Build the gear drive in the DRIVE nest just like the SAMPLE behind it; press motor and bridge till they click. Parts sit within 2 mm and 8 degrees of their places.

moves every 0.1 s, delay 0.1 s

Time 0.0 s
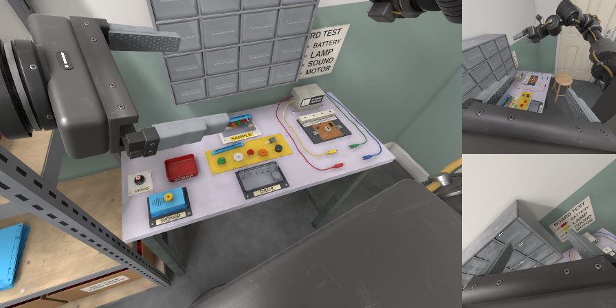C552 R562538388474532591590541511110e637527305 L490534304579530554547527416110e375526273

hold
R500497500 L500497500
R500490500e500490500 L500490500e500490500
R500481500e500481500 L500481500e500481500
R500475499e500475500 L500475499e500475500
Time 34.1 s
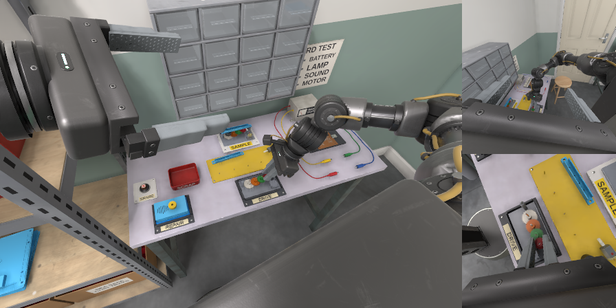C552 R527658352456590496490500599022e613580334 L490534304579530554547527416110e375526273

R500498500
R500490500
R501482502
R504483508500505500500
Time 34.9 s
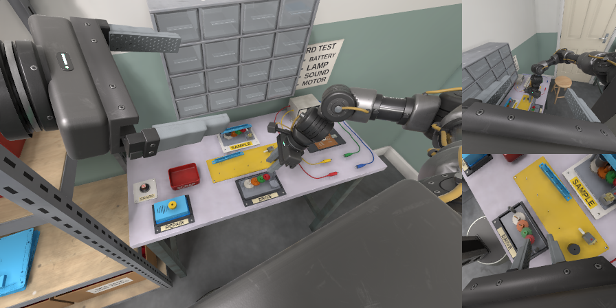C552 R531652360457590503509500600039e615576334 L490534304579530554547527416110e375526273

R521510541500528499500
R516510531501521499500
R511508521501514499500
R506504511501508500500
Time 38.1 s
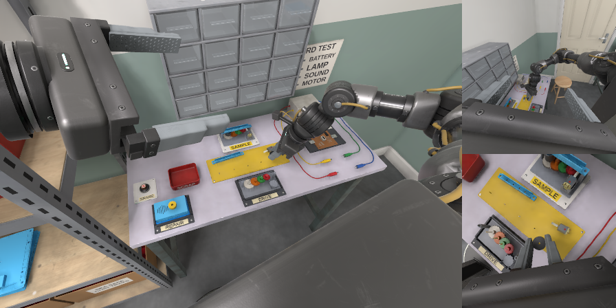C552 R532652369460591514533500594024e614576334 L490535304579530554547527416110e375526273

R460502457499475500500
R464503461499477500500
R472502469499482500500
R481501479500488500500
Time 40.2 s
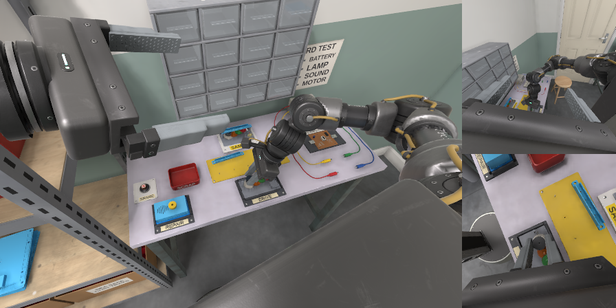C552 R512656347458591496490500599024e601585341 L490535304579530554547527416110e375526273

R500505499
R500505499
R500504500
hold
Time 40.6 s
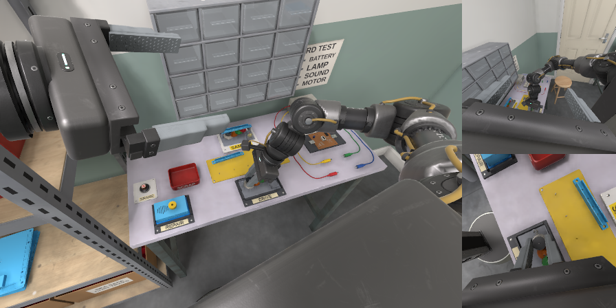C552 R512659347458591496490500599024e601586340 L490535304579530554547527416110e375526273

hold
R500501500500500500514
hold
hold
hold
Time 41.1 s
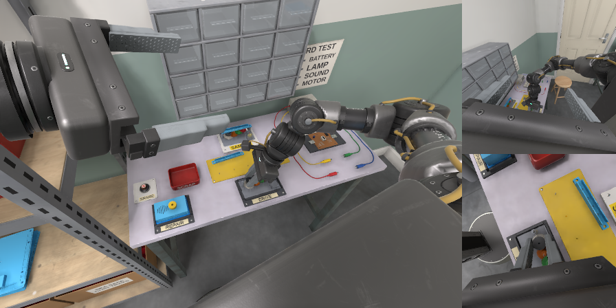C552 R512659347458591496490500599025e601586340 L490535304579530554547527416110e375526273

R499498500
R500488499
R501478501
R506480509501497500500
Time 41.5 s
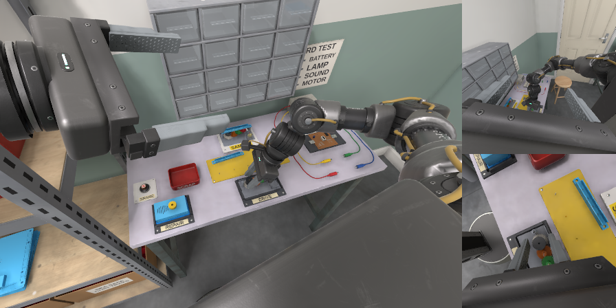C552 R512658347458591495490500599038e601586340 L490535304579530554547527416110e375526273

R512489520503494499500
R520496534504491499500
R526498544506488499497
R530501550507486499500
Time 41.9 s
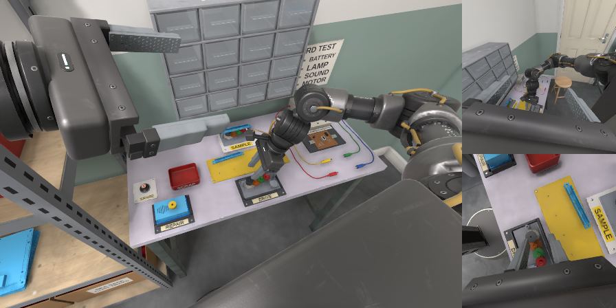C552 R517652354459591496483497598038e603581341 L490535304579530554547527416110e375526273

R531505551507485498500e501488504
R530509549507486498500
R528510546506487498500
R522509536505490499500
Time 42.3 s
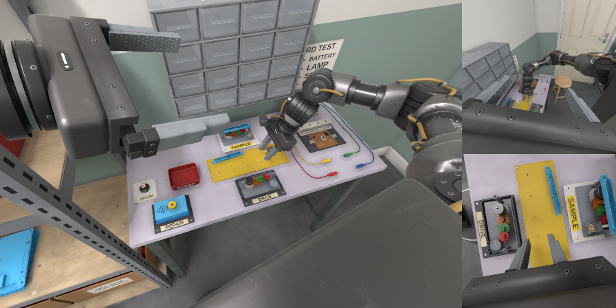C552 R529653374461592496464489592035e604576342 L490534304579530554547527416110e375526273

R516507526504493499500
R508504513
hold
hold
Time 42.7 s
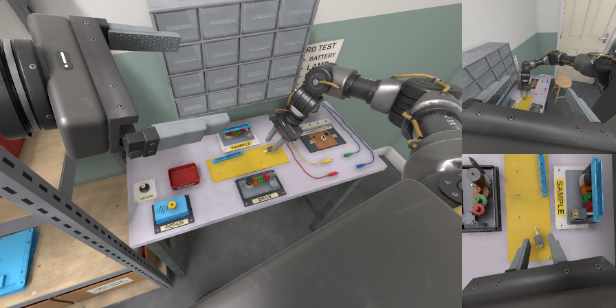C552 R535656385463593496454485587035e601576344 L490534304579530554547527416110e375526272

hold
hold
R500507500500500500494
R500513500
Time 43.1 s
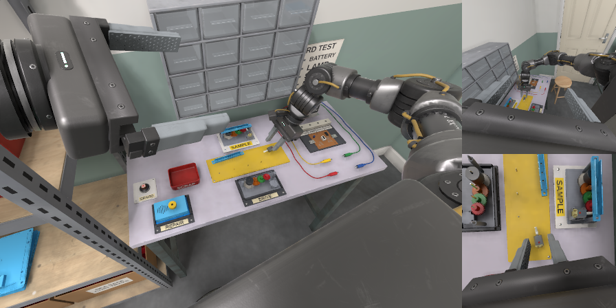C552 R536656385463593497454485587035e601576344 L490534304579530554547527416110e375526273

R500516499
R499513500
R500509500
hold
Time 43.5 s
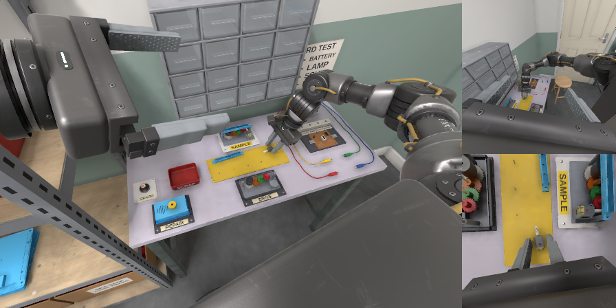C552 R535662385463593497454485587029e600578344 L490534304579530554547527416110e375526272

hold
R500499500
R500499500500500500471
hold
hold
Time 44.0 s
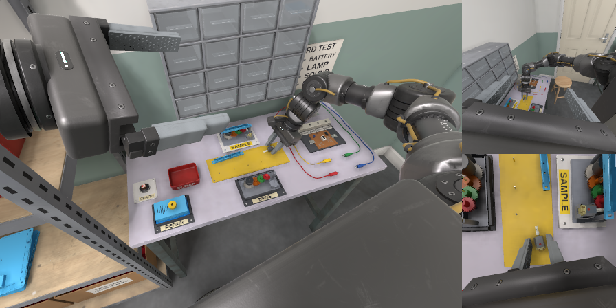C552 R536663385463593497454485587029e600579344 L490534304579530554547527416110e375526273

hold
hold
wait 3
R500490500
R499481498500501500500
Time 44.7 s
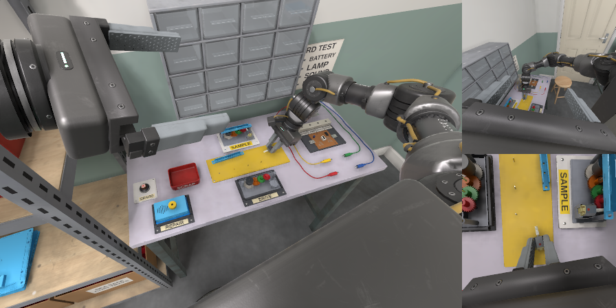C552 R536662385463593497454485587018e600579344 L490534304579530554547527416110e375526273

R499478492500508500500
R498482483500518500500
R497483474500528500500
R496482468500536500500
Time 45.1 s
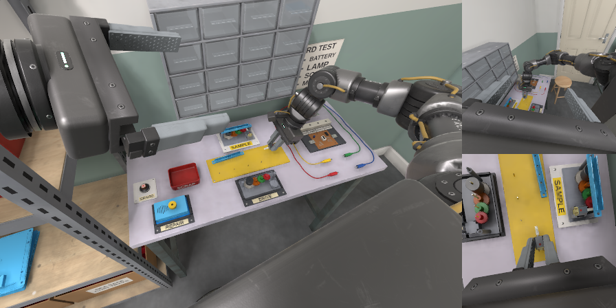C552 R535655381463593503468485594018e605576342 L490534304579530554547527416110e375526272

R497487466500542500500
R498494466500546500500
R498499469500546501500
R498501471500544500500
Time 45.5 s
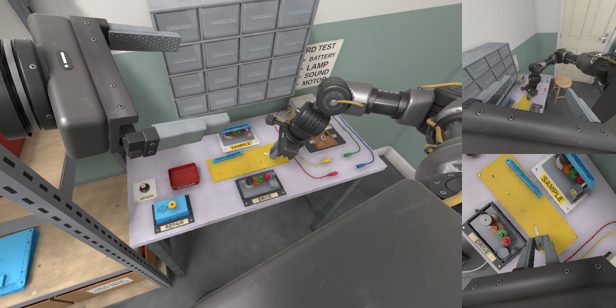C552 R534650368471593523525484596018e612575336 L490534304579530554547527416110e375526273

R499502474500538500500e477506516
R499501479500531500500e472500520
R500500482500526500500e468495522
R499501482499525500500e460488527
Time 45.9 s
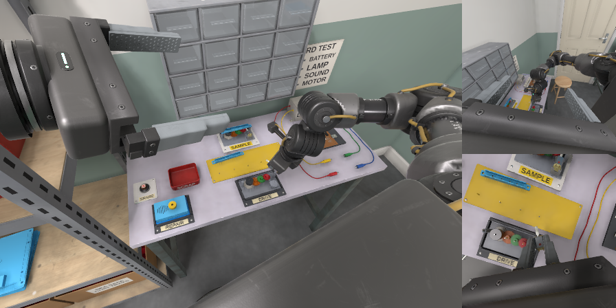C552 R534651358484593534567485572018e606578341 L490535304579530554547527416110e375526273

R499501483499525499500e451474535
R500501483499525499500e438462536
R501500484500524498500e432461534
R502502486500522498500e436469525
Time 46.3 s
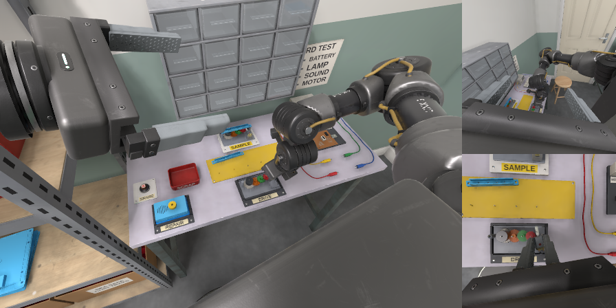C552 R533651351495593537587486547018e588569352 L490534304579530554547527416110e375526273

R502506491500515498500e455483514
R502509496e477494507
R502507499e493500502
hold
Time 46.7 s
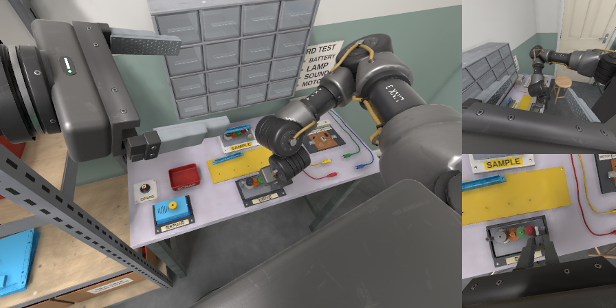C552 R534654348503593538594484531018e570562359 L490535304579530554547527416110e375526273

R500500500
hold
hold
hold
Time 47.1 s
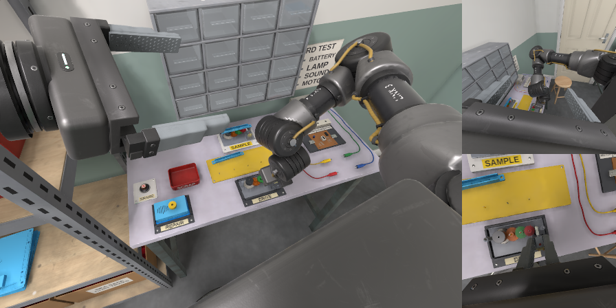C552 R534654348503593537594484531018e569562359 L490535304579530554547527416110e375526273

hold
R500502499e499499501
R499504499e497498502
R499505500e496497502
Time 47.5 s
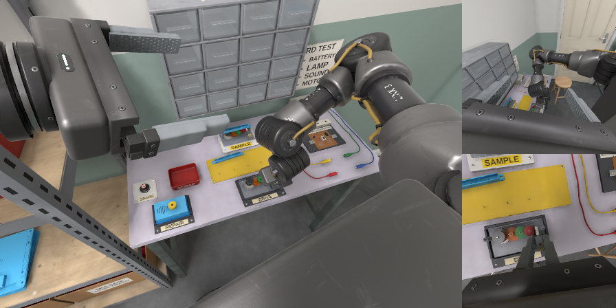C552 R534655347503593537594484531018e569562359 L490535304579530554547527416110e375527273

R500504500e495497501
R500503500e495495502
R500503500e496495502
R500503500e497497501
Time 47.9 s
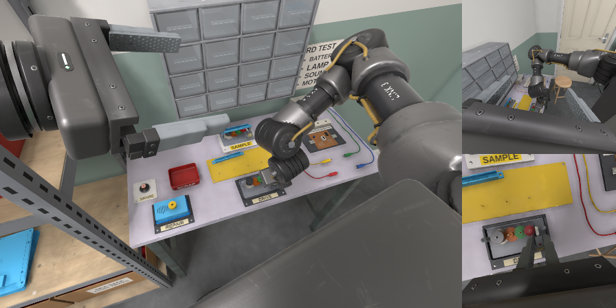C552 R534656347503593537594484531018e567560359 L490534304579530554547527416110e375526273

R500503500e498497502
R500503500
R500504500
R500505499
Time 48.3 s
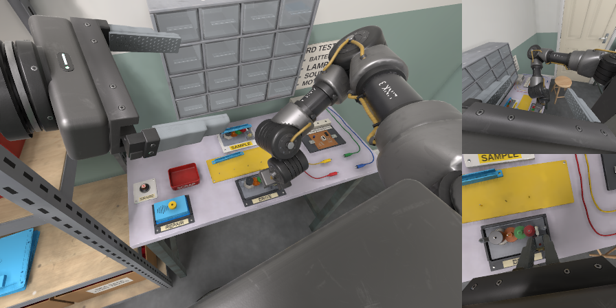C552 R534658348503593538594484531018e566559360 L490535304579530554547527416110e375526273

R500505500
R500503500
hold
R500500500
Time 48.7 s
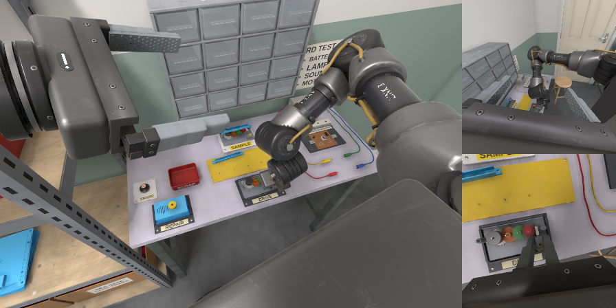C552 R534659348503593537594484531018e566561360 L490534304579530554547527416110e375526273

hold
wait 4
R500500500500500500510
hold
hold
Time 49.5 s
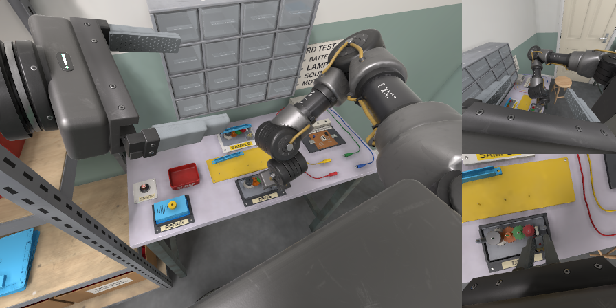C552 R534659348503593537594484531025e566561360 L490534304579530554547527416110e375526273

hold
R500497500
R500490500
R500486500499501503471
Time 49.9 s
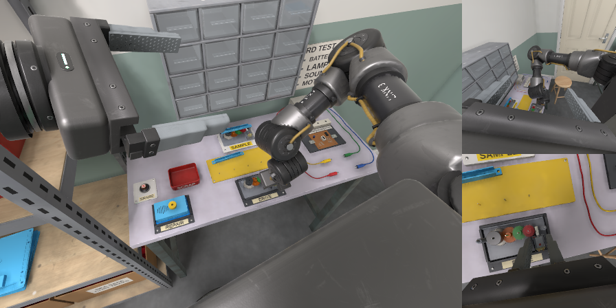C552 R534658348503593537594484531028e566561360 L490534304579530554547527416110e375526273

R499492501496501510500
R499499504495500515500
R501502504497500511500
R501501503
